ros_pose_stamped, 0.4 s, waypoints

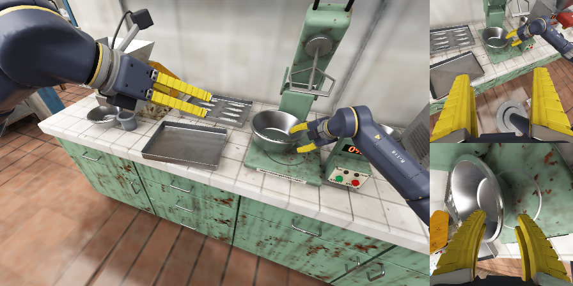R 713 -270 106, 54 29 -79, -69 -38 -62, 61. L 451 108 406, 54 -58 -61, -58 -78 23, 110. Camera 103 9 611, 74 8 -67, 10 -99 0
right_pose: {position: {x: 0.7129, y: -0.2699, z: 0.1057}, orientation: {x: -0.814, y: 0.480, z: -0.169, w: 0.280}}
right_gripper: {position: 0.0606}
left_pose: {position: {x: 0.4514, y: 0.1084, z: 0.4061}, orientation: {x: 0.868, y: -0.232, z: 0.372, w: 0.233}}
left_gripper: {position: 0.1101}

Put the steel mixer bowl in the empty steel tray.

right_pose: {position: {x: 0.7324, y: -0.2564, z: 0.0705}, orientation: {x: -0.820, y: 0.473, z: -0.163, w: 0.279}}
right_gripper: {position: 0.0208}
left_pose: {position: {x: 0.4512, y: 0.1085, z: 0.4060}, orientation: {x: 0.868, y: -0.232, z: 0.372, w: 0.233}}
